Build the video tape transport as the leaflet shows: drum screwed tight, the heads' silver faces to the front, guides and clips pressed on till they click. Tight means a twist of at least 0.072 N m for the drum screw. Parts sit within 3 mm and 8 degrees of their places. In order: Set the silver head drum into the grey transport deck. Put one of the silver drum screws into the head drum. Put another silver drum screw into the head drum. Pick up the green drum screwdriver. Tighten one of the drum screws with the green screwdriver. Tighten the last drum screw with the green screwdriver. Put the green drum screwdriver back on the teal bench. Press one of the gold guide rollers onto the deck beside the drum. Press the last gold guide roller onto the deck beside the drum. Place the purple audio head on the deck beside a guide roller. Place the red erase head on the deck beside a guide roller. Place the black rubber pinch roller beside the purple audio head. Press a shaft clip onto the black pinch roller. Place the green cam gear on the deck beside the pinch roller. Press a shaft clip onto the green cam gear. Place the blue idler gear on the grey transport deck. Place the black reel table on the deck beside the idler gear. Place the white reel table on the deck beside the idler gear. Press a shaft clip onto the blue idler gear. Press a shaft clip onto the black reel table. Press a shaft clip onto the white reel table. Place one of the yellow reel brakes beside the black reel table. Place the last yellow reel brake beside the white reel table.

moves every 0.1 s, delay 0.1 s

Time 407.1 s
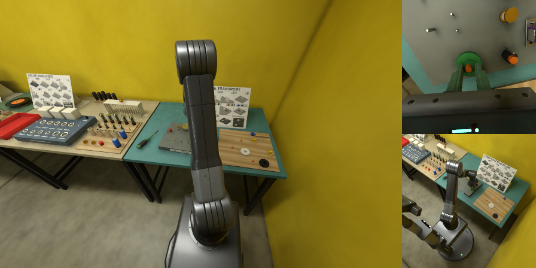C543 R501659404500600500537500593022e496530345 E508543

R518483503
R536485508500500500522
R548493511
R552500512
R553503512
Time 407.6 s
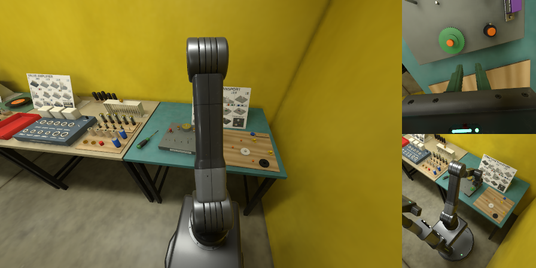C543 R517653408499600500537500593022e503528344 E508543

R553502512
R553503512
R552503512
R552503512
R553503512
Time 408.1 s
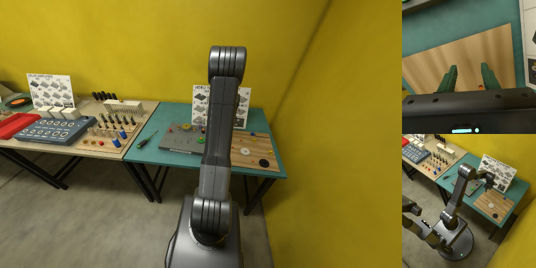C543 R546655415499600500537501593044e517534351 E508543

R553503512
R552503512501500499500
R552503512
R552503512
R551503512
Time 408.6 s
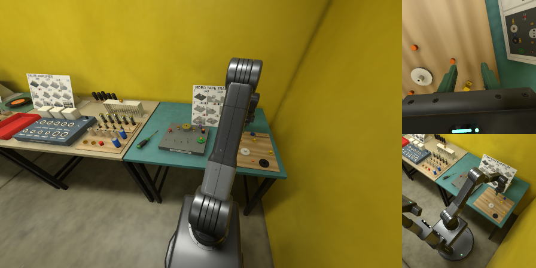C543 R575657422500600500537500593044e533543358 E508543

R547505511
R534509508
R519512504
R507508501
hold
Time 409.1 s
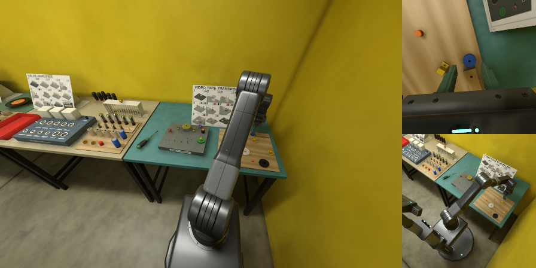C543 R594662426500600500537500593044e545555363 E508543

R499499500
hold
R499501499
R499507499
R499514500
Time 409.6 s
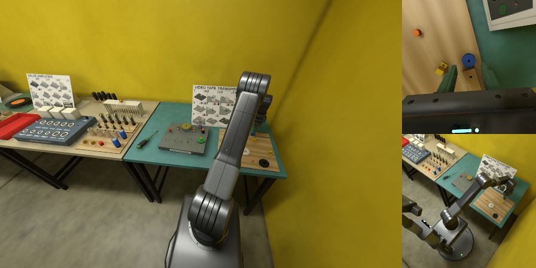C543 R594663426500600500537500593044e545555364 E508543

R499518500
R499518499
R499513499
R499507499
R499502499
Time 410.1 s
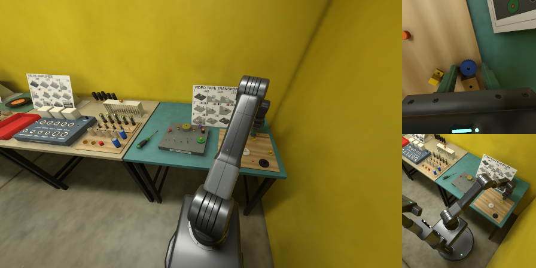C543 R594672427500600500537500593044e547560366 E508543

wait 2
R499499499500500500460
R499499499500500500460
R499499499500500500460
hold
R499499500500500500466
hold
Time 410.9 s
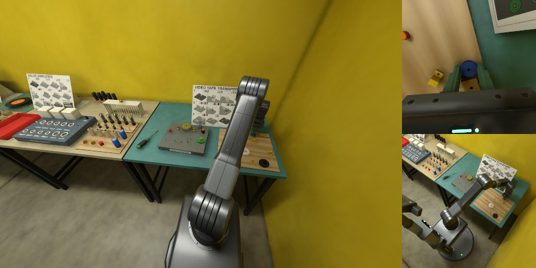C543 R594672426500600500537500593030e547560367 E508543

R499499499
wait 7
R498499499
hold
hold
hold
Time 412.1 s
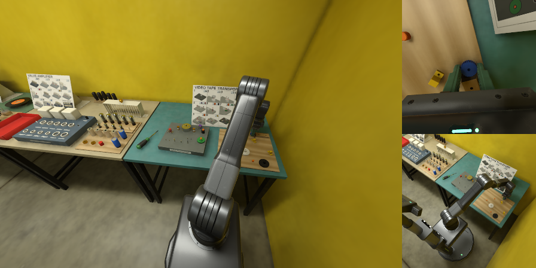C543 R594672426500600500537500593029e547560367 E508543

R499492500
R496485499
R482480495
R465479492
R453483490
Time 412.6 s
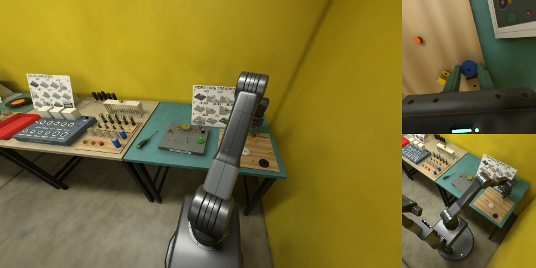C543 R588666425500600500537500593030e544556365 E508543

R448490488
R447493488
R446493488
R446493488
R447493488
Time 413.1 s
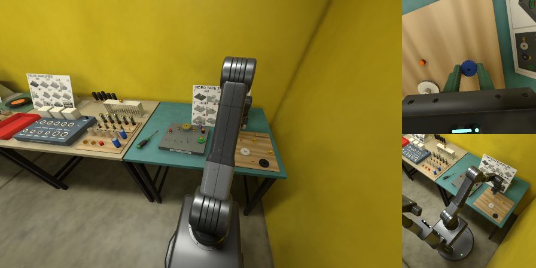C543 R560661420500600500537500593029e528542358 E508543

R447494488
R447494488
R447494488
R447493488
R447493487
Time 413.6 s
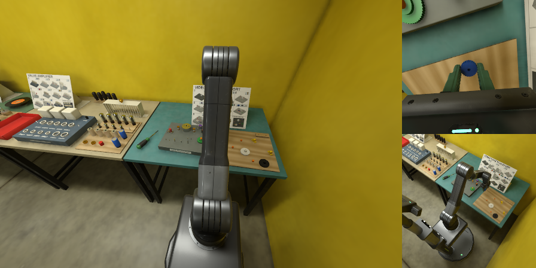C543 R531658414500600500537500593029e512534352 E508543

R447494487
R447494488
R447494488
R447493488
R447493488
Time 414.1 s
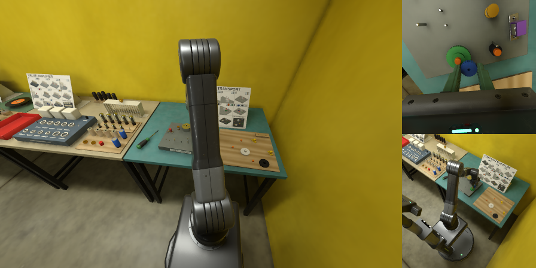C543 R502655407500600500537500593029e498529344 E508543

R448494488
R448495488
R449497488
R453502489
R471512493
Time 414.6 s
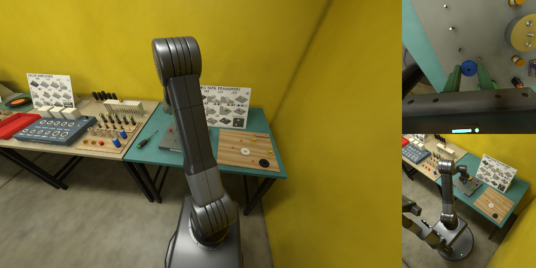C543 R473652402501600500537500593029e485527338 E508543

R489519497
R499513499
R501504499
hold
hold
